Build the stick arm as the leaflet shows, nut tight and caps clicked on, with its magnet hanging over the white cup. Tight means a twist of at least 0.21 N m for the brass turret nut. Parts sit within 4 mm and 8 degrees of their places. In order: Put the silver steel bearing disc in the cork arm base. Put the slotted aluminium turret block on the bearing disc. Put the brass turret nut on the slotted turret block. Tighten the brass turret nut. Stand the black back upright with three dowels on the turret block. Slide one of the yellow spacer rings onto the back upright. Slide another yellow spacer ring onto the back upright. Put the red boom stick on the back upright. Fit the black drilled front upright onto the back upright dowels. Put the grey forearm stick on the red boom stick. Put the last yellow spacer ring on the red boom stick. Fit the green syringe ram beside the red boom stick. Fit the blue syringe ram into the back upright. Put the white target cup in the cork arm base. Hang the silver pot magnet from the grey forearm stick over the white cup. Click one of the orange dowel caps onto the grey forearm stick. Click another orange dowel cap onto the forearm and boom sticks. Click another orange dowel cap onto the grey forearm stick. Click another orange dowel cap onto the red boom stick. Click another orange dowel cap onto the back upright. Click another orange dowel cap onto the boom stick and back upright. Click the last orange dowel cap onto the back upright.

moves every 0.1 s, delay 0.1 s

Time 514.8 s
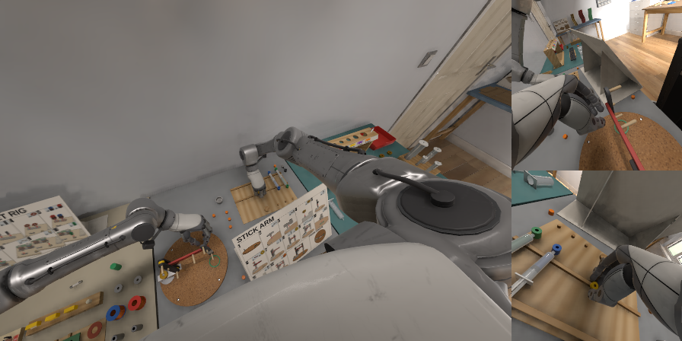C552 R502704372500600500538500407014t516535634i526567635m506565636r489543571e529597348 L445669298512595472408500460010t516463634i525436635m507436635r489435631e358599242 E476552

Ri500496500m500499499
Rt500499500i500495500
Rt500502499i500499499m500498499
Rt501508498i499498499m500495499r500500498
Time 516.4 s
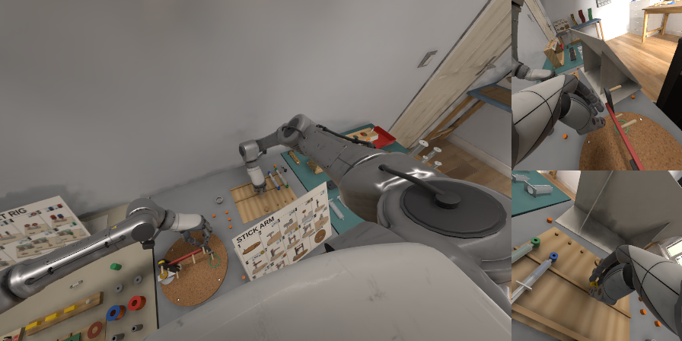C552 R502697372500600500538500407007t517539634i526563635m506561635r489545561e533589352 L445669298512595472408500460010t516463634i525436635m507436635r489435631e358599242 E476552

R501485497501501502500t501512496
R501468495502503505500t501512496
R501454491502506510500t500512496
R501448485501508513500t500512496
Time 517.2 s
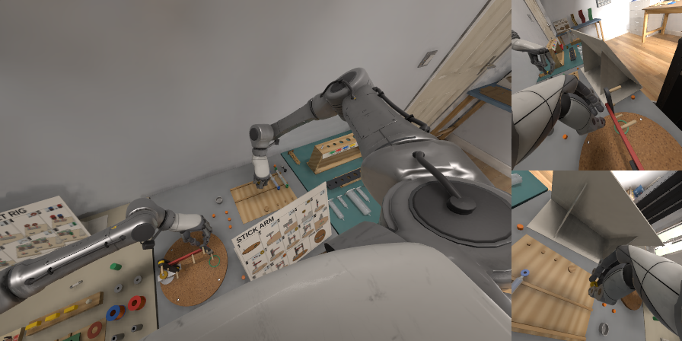C552 R500666364475597506521512403007t517539634i526563635m507561635r489546560e560562360 L445669298512595472408500460010t516463634i525436635m507436635r489435631e358599242 E476552

R496449475498508517500t500512496e546476489
R494451474499506518500t500512496
R491455473500504520500t500512496
R489459472501503520500t500512496
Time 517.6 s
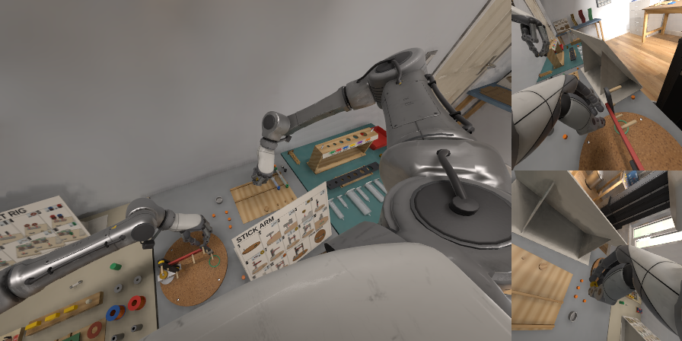C552 R496645354453588510507515401007t517539634i526563635m507561635r489546560e580550355 L445669298513595472408500460010t516463634i525436635m507436635r489435631e358599242 E476552

R488463472502502520500t500512496
R486467472503501521500t500512496
R485470472504499521500t500512496
R485473472505498520500t500512496
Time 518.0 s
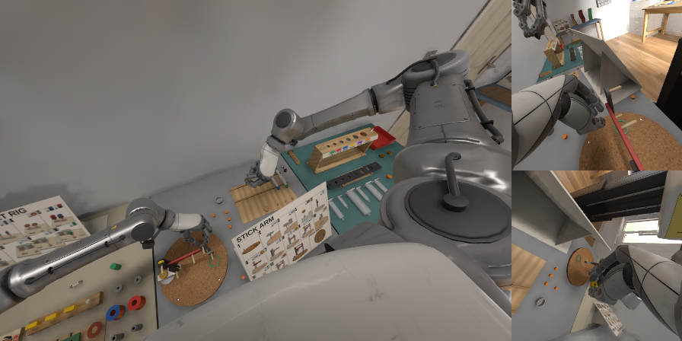C552 R490629342431570515499520402007t517539634i526563635m507561635r489546560e595548348 L445669298512595472408500460010t516463634i525436635m507436635r489435631e358599242 E476552

R484476473505498520500t500512496
R483477473505498520500t500512496
R483480473506498520500t500512496
R482482473506497520500t500512496i498493498
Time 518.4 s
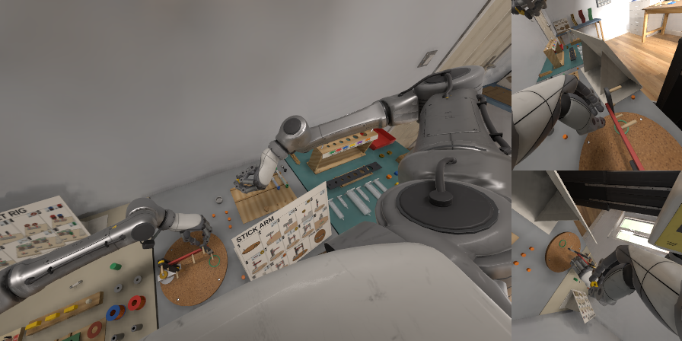C552 R482618332414547517496527404007t517539634i526563635m507561635r489546560e603553342 L445669298512595472408500460010t516463634i525436635m507436635r489435631e358599242 E476552

R481484471506498520500t500512496
R480487468507499519500t500512496
R478493464508501519500t500512496
R476499460509503518500t500512496
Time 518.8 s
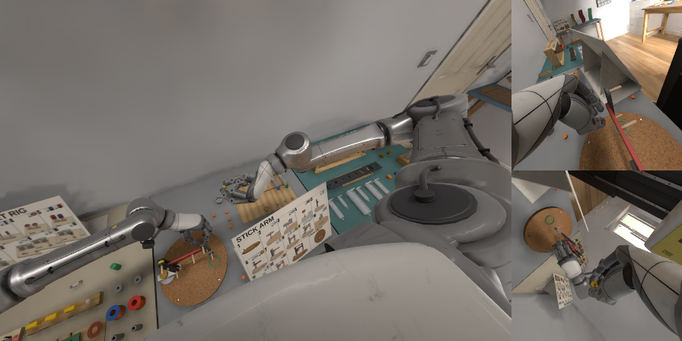C552 R473611320404521519489535407007t517539634i526563635m507561635r489546560e605566339 L445669298512595472408500460010t516463634i525436635m507436635r489435631e358599242 E476552

R476508456508507515500t500512496
R476518452508511512500t500512496
R479527452507514508500t500512496m500494497e463557496
R482534455505516504500t500512496
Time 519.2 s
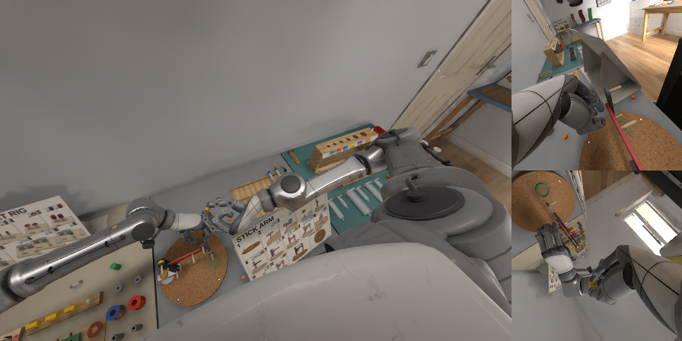C552 R461617300406497535467543416007t517539634i526563635m507561635r489546560e593595337 L445669298512595472408500460010t516463634i525436635m507436635r489435631e358599242 E476552

R486540458503517499500t500512496
R489543460502518496500t500512496
R491545463502519495500t500512496
R492546466501519494500t500512496
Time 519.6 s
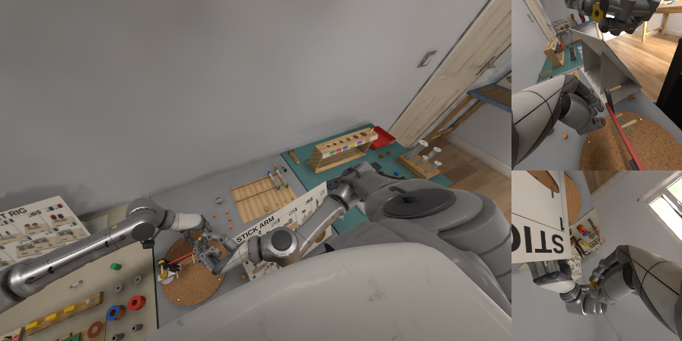C552 R457633287416497555450546427007t517539634i526563635m507561635r489546560e581616328 L445669298512595472408500460010t516463634i525436635m507436635r489435631e358599242 E476552

R492546468500519494500t500512496e476550439
R491547469500520494500t500512496e476543436
R489546472501520495500t499512496
R488545475501519495500t499512496
